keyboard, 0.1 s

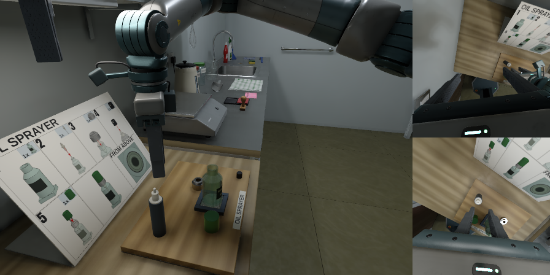R -102 280 436, 1 100 1, -16 0 99, 40. L -161 30 207, 0 100 0, -16 0 99, 128. Camera 481, 0 44 90, 100 0 0

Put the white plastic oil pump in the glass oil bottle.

R> a1 f6 s1
